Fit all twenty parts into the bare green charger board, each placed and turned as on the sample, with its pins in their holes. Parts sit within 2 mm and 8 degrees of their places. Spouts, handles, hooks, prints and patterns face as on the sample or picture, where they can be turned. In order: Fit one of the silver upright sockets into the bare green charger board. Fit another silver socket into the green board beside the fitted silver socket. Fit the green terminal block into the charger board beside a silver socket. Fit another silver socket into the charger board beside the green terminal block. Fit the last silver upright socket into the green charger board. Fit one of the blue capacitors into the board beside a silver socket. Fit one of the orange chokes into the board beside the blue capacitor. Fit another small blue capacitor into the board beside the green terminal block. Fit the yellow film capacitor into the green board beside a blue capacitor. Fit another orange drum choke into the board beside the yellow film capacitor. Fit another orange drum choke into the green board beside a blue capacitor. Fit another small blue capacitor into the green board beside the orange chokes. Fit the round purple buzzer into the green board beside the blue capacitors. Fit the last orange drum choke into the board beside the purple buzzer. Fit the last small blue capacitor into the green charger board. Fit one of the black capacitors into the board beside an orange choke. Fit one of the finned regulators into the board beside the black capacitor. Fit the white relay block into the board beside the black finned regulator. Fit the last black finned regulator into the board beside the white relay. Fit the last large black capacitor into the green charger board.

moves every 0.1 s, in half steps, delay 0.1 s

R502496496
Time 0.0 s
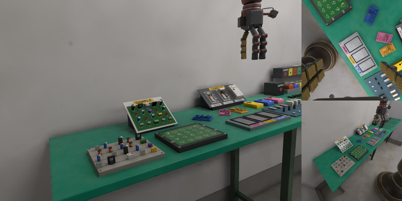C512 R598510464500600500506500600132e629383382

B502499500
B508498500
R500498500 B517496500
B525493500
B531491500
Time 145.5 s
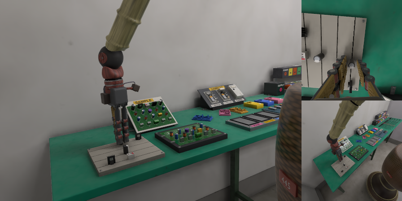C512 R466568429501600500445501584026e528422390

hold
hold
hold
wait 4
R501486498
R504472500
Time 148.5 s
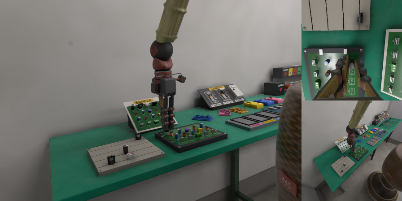C512 R509564444500600500453500588015e551409400

R504502497
R501502498
R501506498
R501506498
R504504497
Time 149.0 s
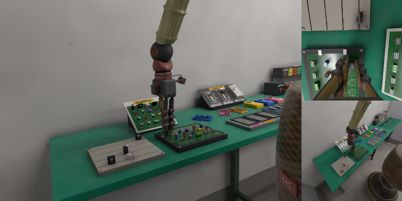C512 R509566444500600500454500589015e550410401

hold
hold
R501496498
hold
hold
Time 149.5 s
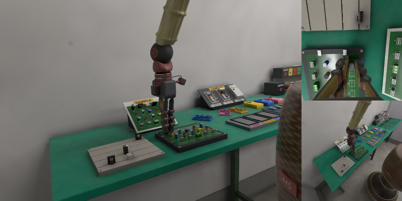C512 R509566444500600500454500589015e550411401

hold
R503496499500500500510
R503496499500500500506
hold
hold
hold
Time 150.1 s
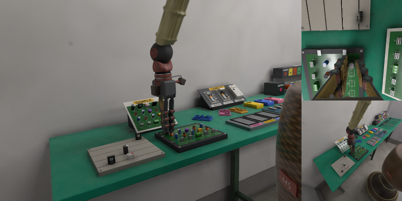C512 R509566444501600500454500589024e550411401

R502496496
hold
hold
R501486498
R501474498
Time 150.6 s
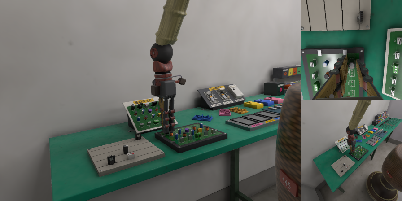C512 R509566444501600500454500589021e550411401

R499460497
R492452494
R465458490
R440474482500502500500
R420490476
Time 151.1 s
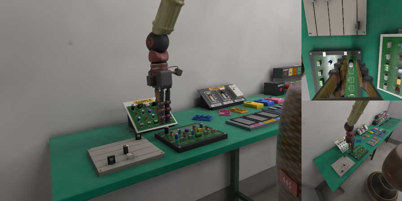C512 R504557442500600500454500589021e551405397

R412498475500502500500
R422508477
R440516482499502502500
R463522489
R481522493
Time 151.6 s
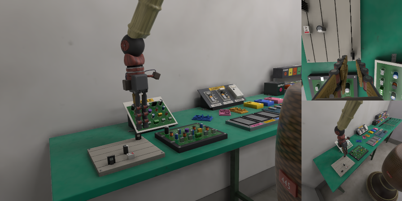C512 R484559437501600500456501590021e540411394

R493516496
R499510497
R501502498
hold
hold
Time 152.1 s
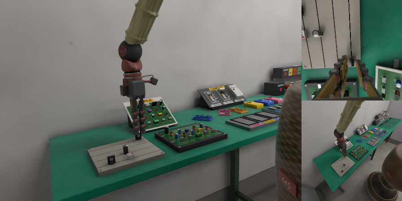C512 R482563436500600500456500590021e537415394

R504504497
R504512497
R501518498
R500518500
R501516498
R504510497502498501500
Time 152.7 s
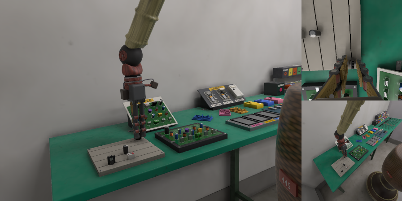C512 R482567436500600500456501590021e536418396

R504504497
R504498497500500500500
R501496498
R501496498500500500486
hold
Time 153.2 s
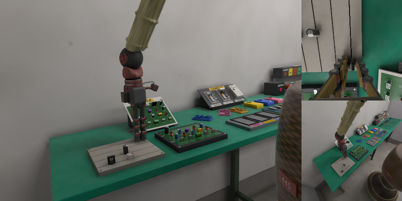C512 R482569436500600500456500590021e535419396

R501498498
hold
hold
hold
hold
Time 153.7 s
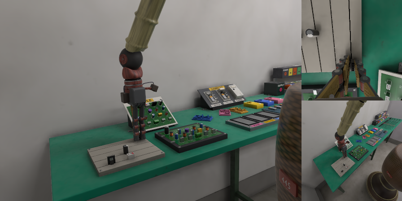C512 R482570436500600500455500590011e535419396

hold
hold
R504496497500500500504
hold
hold
R501496498
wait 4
R503482499
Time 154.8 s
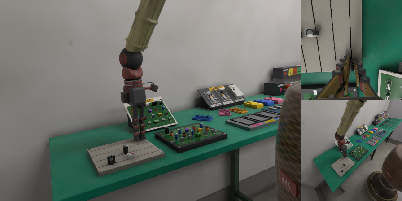C512 R482570436500600500455500590011e535419396

R504466500
R513444502
R527432504
R555436516
R582452524
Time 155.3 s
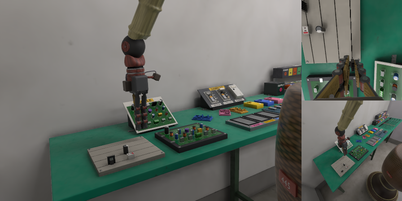C512 R486558438500600500455500590011e540412394

R596474527
R599490529
R596504527501502498500
R584510524
R557526515
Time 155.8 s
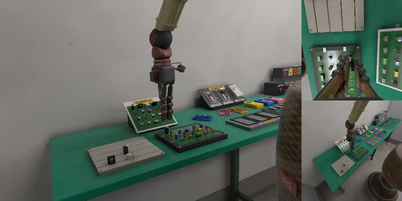C512 R511554446500600500456500590011e554403397

R532540507
R513544502
R503536499
R501524498
R504512497
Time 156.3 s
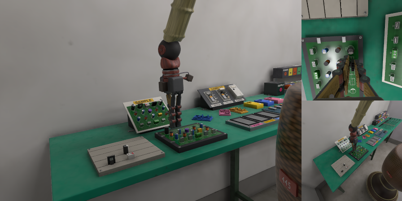C512 R516565448501600500456500590011e555408402

R504502497
hold
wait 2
R501498498
R501500498
R501502498500498500500
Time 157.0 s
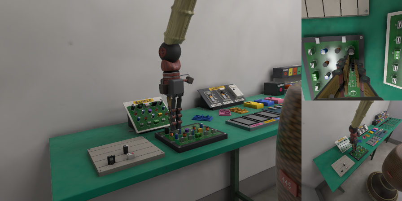C512 R517566448500600500456500590011e554410403

R501504498
R503504499
R503506499
R501504498
hold
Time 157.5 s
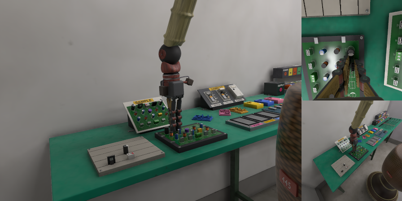C512 R517568448501600500455500590011e554411404

hold
R501496498
hold
hold
hold
R503496499500500500510
R503496499500500500506
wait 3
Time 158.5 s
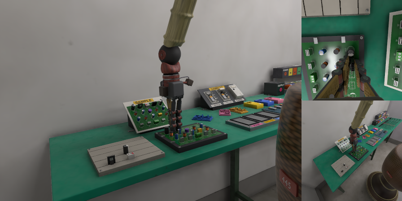C512 R517568448501600500455501590015e554411404

hold
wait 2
R502484496
R502470496
R501448498
R501434494
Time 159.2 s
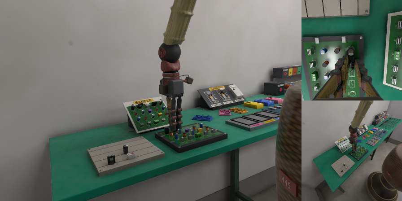C512 R517566448501600500456500590017e554409403

R486438480
R470456461500500500506
R452476439
R438488423
R433494414
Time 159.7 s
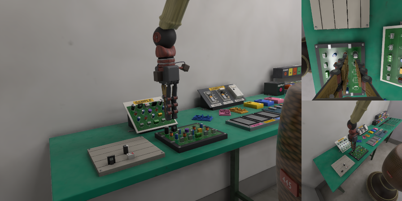C512 R511553440501600500456500590017e555401394

R434496412
R434498412
R433498414
R433502414
R434508416
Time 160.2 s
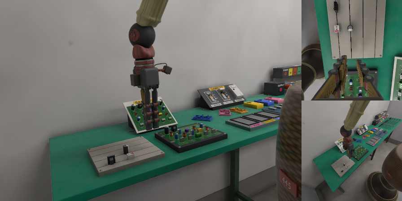C512 R492553417501600501456500590023e545401382

R444524428
R457540443
R476546463
R490540484
R500528496
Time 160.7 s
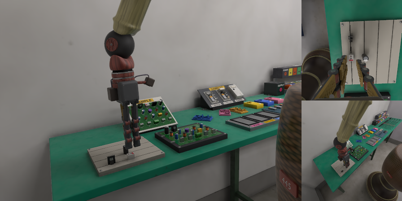C512 R478561400501600501455500590023e535407374

R502514501
R502504501
hold
hold
R501504498
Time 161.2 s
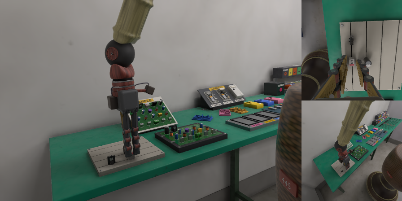C512 R478566399501600500456500590023e533410375

R501512498500502500500
R503514499
R503512499
hold
hold
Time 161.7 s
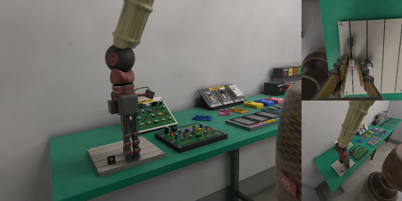C512 R478569399501600500456500590023e531413376

R501496498501500503485
hold
R503498499500500500500
hold
hold
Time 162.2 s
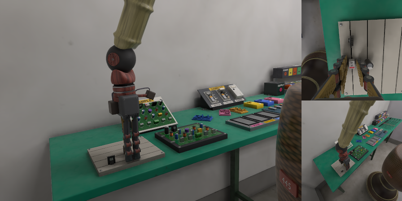C512 R478569399500600500456500590023e531413376

R501498498
hold
hold
hold
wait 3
R503484499
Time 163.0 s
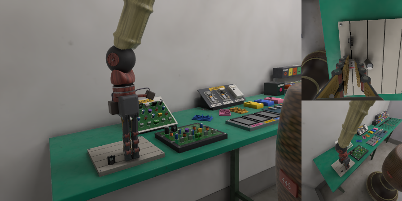C512 R478570399500600500456500590013e531413376

R503468499500502500500
R507448504500510500500
R514438512500522500500
R526446528500552500500
R541464543500580500500
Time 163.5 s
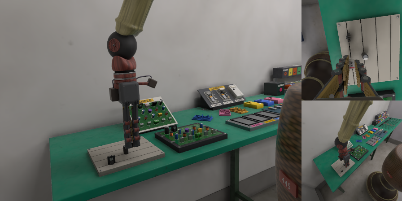C512 R480559401500600500468500595013e536406375

R548482552500592500500
R551490554501594498500
R551494554501594498500
R550496552501594498500
R550496552500594500500
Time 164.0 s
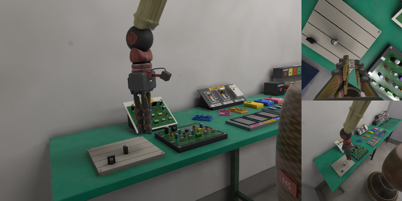C512 R492556416500600500551500586013e544402381

R550496552500592500500
R550496552501592498500
R550496552501594498500
R550496552503594499500
R550496552503594499500
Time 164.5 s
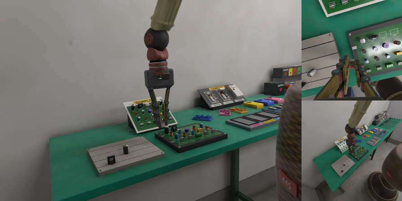C512 R506556430500600499599500515013e551401390

R550496552501594498500
R550498552501594498500
R550500552503594499500
R551504550503592499500
R543514544502580501500
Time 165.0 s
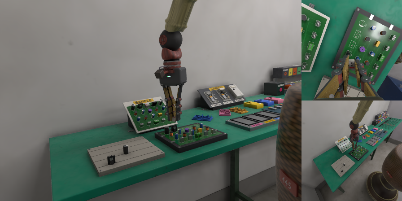C512 R519556445500600500574500433013e558402397

R534526535500564500500
R521534517501536498500
R507536504503512499500
R502526496
R502512496
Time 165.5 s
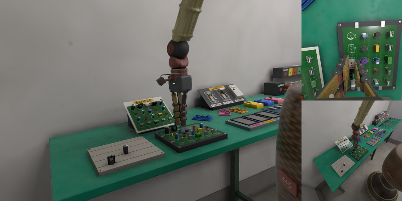C512 R525565451501600500543499410013e559407405

R501502498
hold
hold
hold
R501498498
R501500498
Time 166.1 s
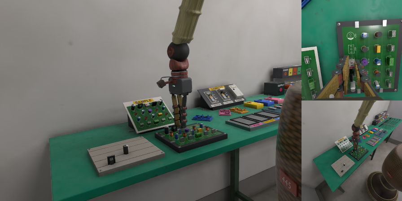C512 R525566451500600500544500410013e559409405

R501502498
R501504498
R504504497
R504504497
R501504498
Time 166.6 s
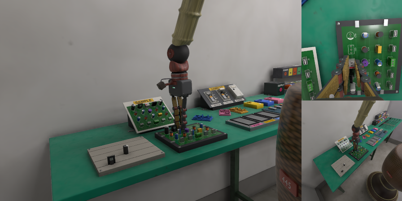C512 R525568451500600500544500410013e558410406

hold
hold
R501496498
hold
hold
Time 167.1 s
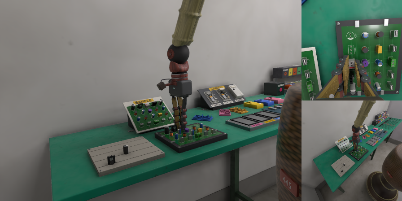C512 R525568451500600500544500410013e558410406

hold
R503496499500500500510
R503496499500500500506
hold
hold
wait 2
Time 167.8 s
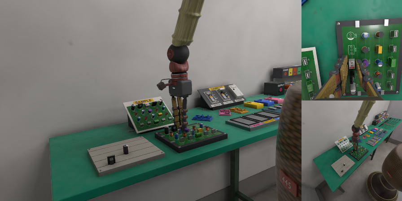C512 R525568452500600500544500410019e558410406

hold
hold
R502484496
R502470496
R499450497
R494440490
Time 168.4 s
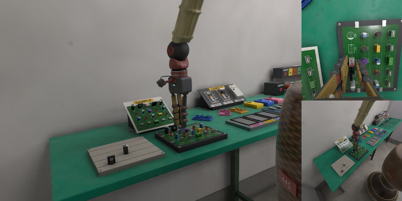C512 R525564451500600500544500410019e559408405

R472450471
R450470447
R432486431500502500500
R422492424
R421496421497502501500
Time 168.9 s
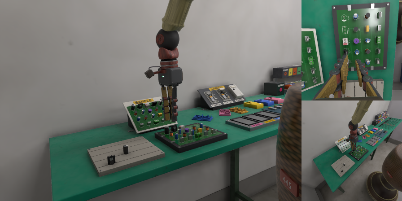C512 R512555440500600501543501410019e557402396

R421496421497502501500
R423496422499502502500
R421496421499502502500
R421498421499504502500
R418498422
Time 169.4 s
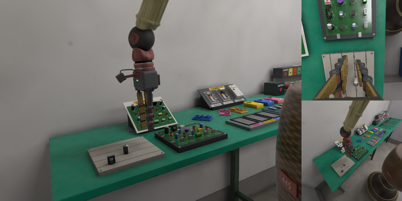C512 R491555418501600500541500409019e545403384

R421498421499502502500
R423500422499502502500
R427508426499502502500
R435516437499502502500
R455526456
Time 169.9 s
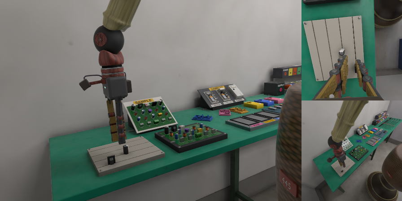C512 R469557398501600501539500408019e533407373

R477530475
R492524489
R499512497
R503504499
hold
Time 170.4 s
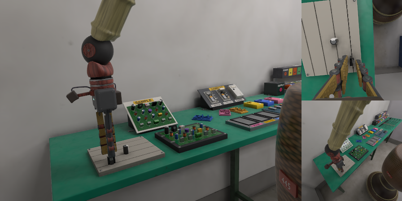C512 R464563393500600500539500408019e527413370

hold
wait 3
R502496501
hold
hold
hold
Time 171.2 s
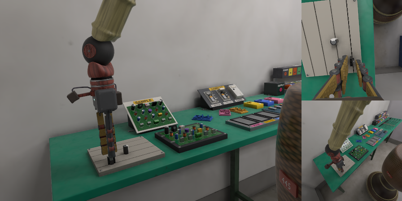C512 R464563393500600500539500408019e527413371

R503504499500502500500
R503512499
R503518499
R501518498
R503516499
R503512499
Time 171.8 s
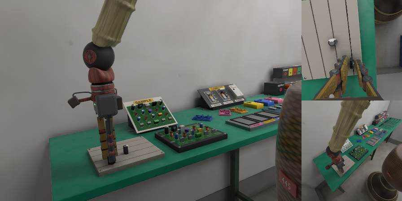C512 R464567393500600500538500408019e526416371

hold
hold
R500496500500502500488
hold
R503498499
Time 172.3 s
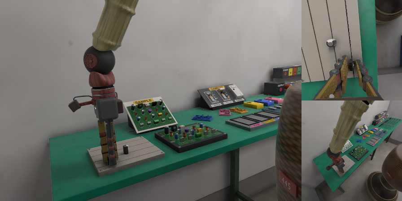C512 R464569393500600500538500407019e525417371

R503498499
hold
hold
hold
hold
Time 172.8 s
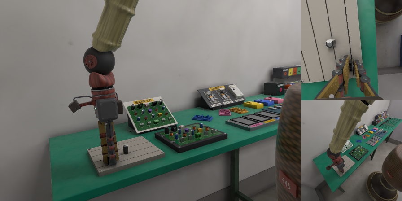C512 R464570393501600500537500407011e525417371

hold
hold
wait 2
R500482500
R504468502502496501500
R514450512502480501500
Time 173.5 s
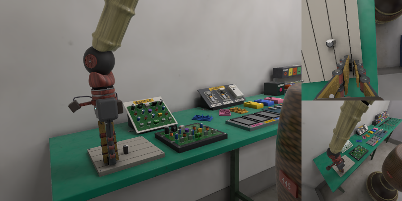C512 R464569393501600500537500407011e525417371

R531444522500458500500
R548452539498436499500
R563470553498418499500
R568486560498410499500
R568492562501408498500
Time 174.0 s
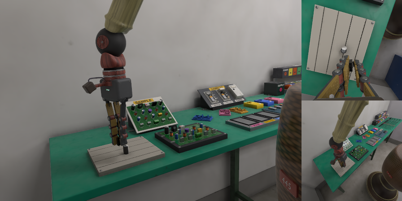C512 R474558401500600500574500433011e535407375

R569496559501408498500
R569496559503410499500
R571498559503410499500
R569496559501408498500
R569496559500408500500
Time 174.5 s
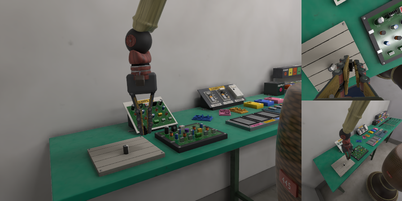C512 R492557418500600500599500512011e544403384

R569496559500408500500
R569498559501408498500
R569496559503408499500
R569496559503408499500
R569496559503410499500
